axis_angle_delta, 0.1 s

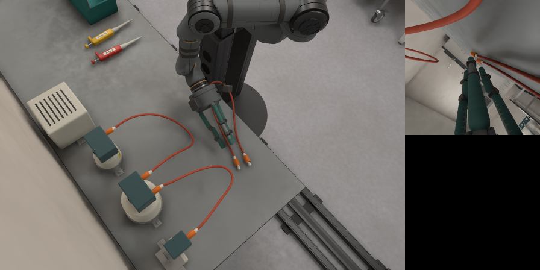R 281 -361 51, 93 -13 -35, -35 4 -94, 32. Base. Camera 533 -759 1064, -29 31 -91, 63 77 6

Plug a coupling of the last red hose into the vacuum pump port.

position: 0.9 0.0 -0.8; rotation: 0.14 0.83 -0.54 0.6
base: 0.0 0.0 0.0
